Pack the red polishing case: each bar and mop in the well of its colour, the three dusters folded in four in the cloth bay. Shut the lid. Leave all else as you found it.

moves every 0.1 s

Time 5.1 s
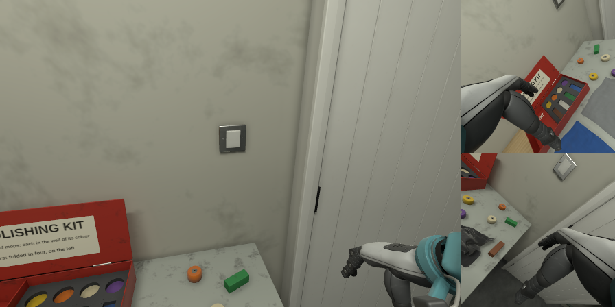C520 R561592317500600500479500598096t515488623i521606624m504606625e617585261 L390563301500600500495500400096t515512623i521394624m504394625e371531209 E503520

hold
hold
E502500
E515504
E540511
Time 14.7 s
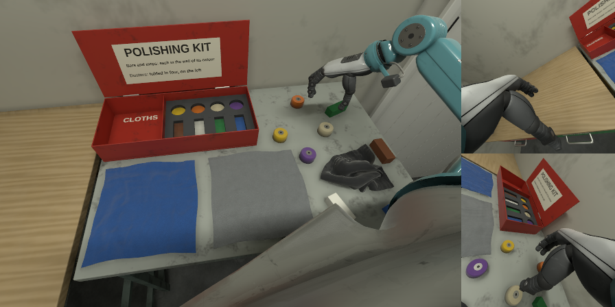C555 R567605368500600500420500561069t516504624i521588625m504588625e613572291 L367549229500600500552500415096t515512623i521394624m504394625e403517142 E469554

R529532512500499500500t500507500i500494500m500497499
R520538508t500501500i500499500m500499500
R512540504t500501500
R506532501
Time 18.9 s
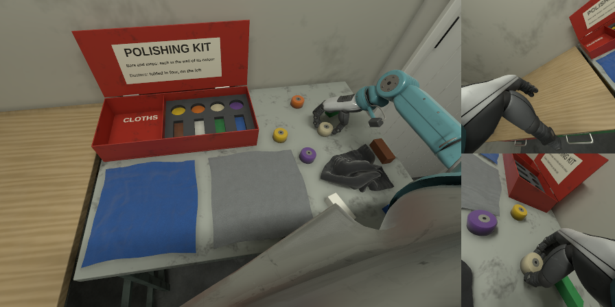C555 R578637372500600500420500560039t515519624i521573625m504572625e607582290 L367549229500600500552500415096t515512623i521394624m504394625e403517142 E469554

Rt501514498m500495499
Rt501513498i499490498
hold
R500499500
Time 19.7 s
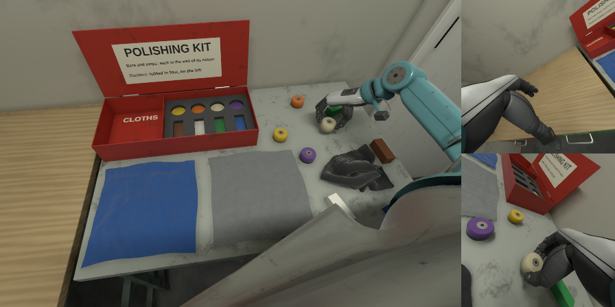C555 R578629372501600500420500560038t515519624i521573625m504571625e608580290 L367549229500600500552500415096t515512623i521394624m504394625e403517142 E469554

R496455500
R491455501
R480462504500498500500e505482511
R469471506500496500500
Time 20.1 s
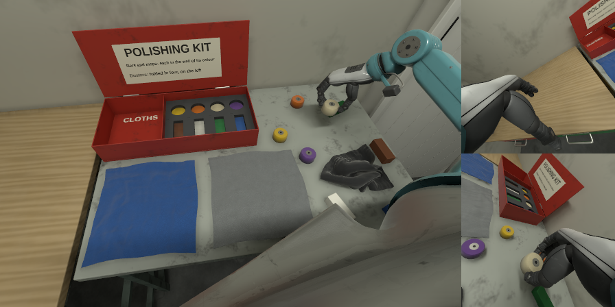C555 R572612373501600500419500559038t515519624i521573625m504571625e612573293 L367549229500600500552500415096t515512623i521394624m504394625e403518142 E469554

R460483508500495501500
R455492509500494501500
R453498509500494500500
R453499509500495500500
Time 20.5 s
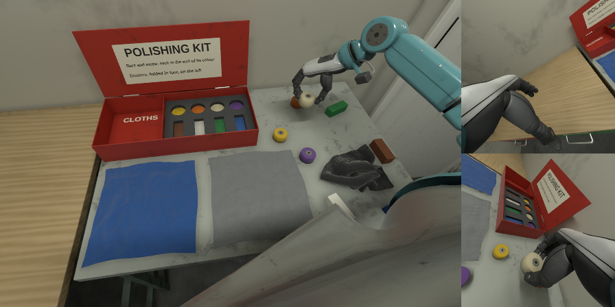C555 R554609377501600500414501552038t515519624i521573625m504571625e608569302 L367549229500600500552500415096t515512623i521394624m504394625e403518142 E469554

R453500509500495501500
R453500509500495501500
R453500509501494501500
R453499509501494501500
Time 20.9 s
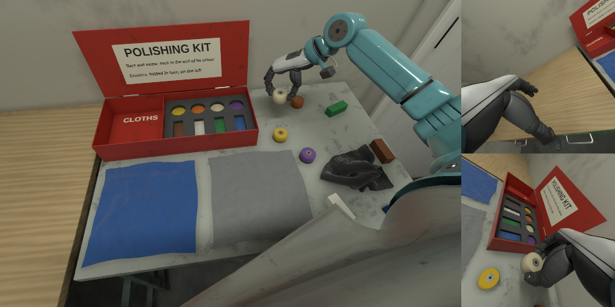C555 R534609380500600500411500545038t515519624i521573625m504571625e597573312 L367549229500600500552500415096t515512623i521394624m504394625e403517142 E469554

R453499509500495500500
R453499509500495500500
R453500509501495501500
R453500509501494501500
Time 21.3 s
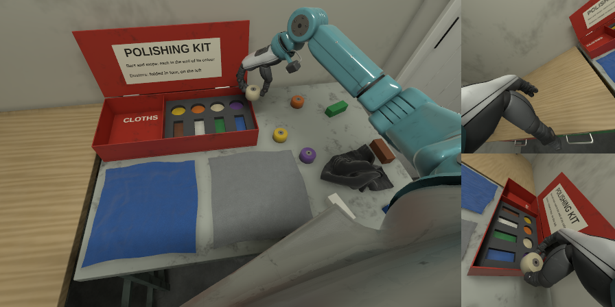C555 R515609384500600500408500538038t515519624i521573625m504571625e581576320 L367549229500600500552500415096t515512623i521394624m504394625e403517142 E469554

R453500509500494500500
R453500509500495500500
R456504508500495500500
R460510508501495500500
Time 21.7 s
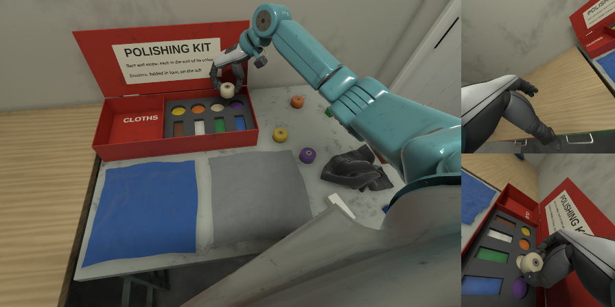C555 R496610387500600500405500531038t515519624i521573625m504571625e563575326 L367549229500600500552500415096t515512623i521394624m504394625e403517142 E469554

R472517507
R484523506
R495526505500500501500
R499525504
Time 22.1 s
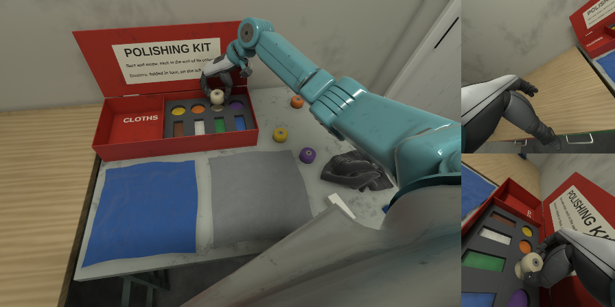C555 R490620390500600500404500529038t515519624i521573625m504571625e553576327 L367549229500600500552500415096t515512623i521394624m504394625e403518142 E469554

R500519502
R500512502
R500506501
hold
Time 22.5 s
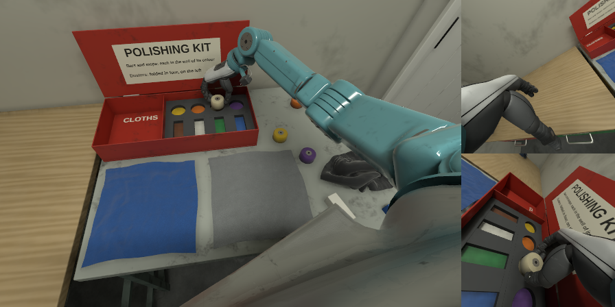C555 R490624390499600500404499529038t515519624i521573625m504571625e552577326 L367549229500600500552500415096t515512623i521394624m504394625e403518142 E469554

Rt500513498
hold
hold
R500500500
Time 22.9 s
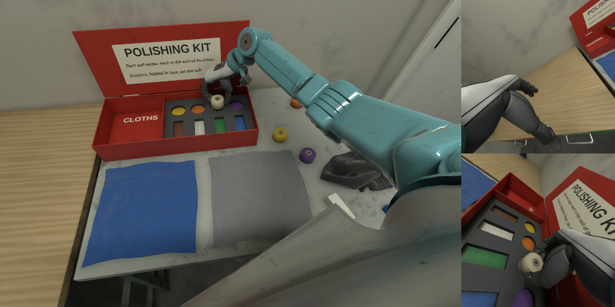C555 R490624390499600500404499529038t515519624i521572625m504571625e552577326 L367549229500600500552500415096t515512623i521394624m504394625e403518142 E469554

R499502501
R499504501
R499506500
R500508500
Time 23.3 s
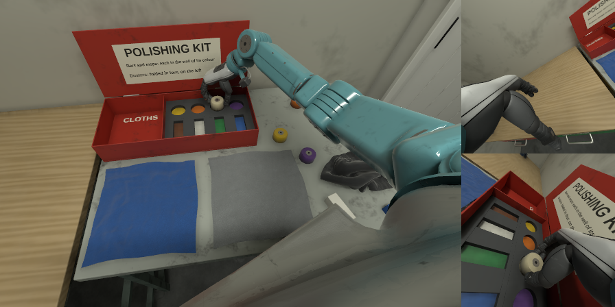C555 R489626391499600500404499529038t514519624i521572625m504571625e551577326 L367549229500600500552500415096t515512623i521394624m504394625e403518142 E469554

R500508500
R500506500
R500504500
R500502500
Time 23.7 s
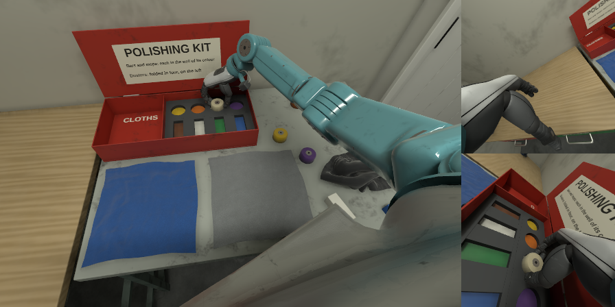C555 R489628391499600500404499529038t514519624i521572625m504571625e550577326 L367549229500600500552500415096t515512623i521394624m504394625e403518142 E469554

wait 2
Rt500507499i500495499m500498499
Rt499500500i500499500m500499500
Rt500499500i500501500m500501500
Rt500498500i500502500m500502500
Rt500498500i500502500m500503500
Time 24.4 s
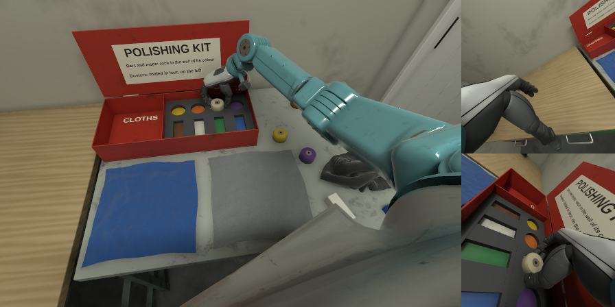C555 R489628391500600500404500529042t514516624i521575625m504573625e550577326 L367549229500600500552500415096t515512623i521394624m504394625e403518142 E469554

Rt500498500i500503500m500503500
Rt500497500i500503500m500503500
Rt500497500i500503500
Rt500497500
Rt501497500
hold
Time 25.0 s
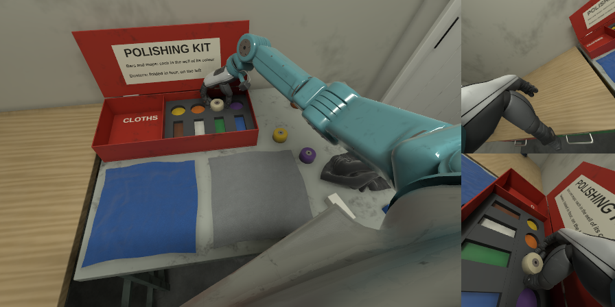C555 R489628391499600500404499529049t515513624i521578625m504576625e550577326 L367549229500600500552500415096t515512623i521394624m504394625e403518142 E469554

hold
Rt500499500i499501500
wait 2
R500497500t500501500i500499500
R500492500t500503500i501500500m500502500
R500482500t500504500i501498500m500501500
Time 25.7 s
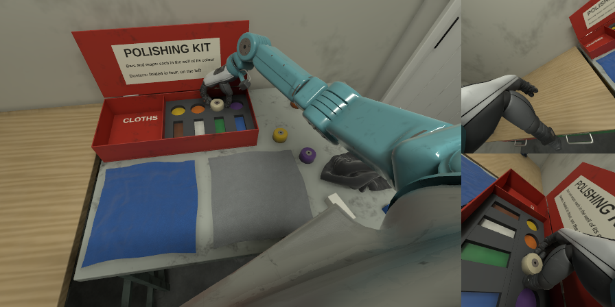C555 R489627390500600500404500529049t515513624i521578625m504576625e551577326 L367549229500600500552500415096t515512623i521394624m504394625e403518142 E469554

R501474500t500503500i501500500m500501500
R505465499
R512462499500501500500t500499500i500501500m500502500
R526473502500504500500t500499500
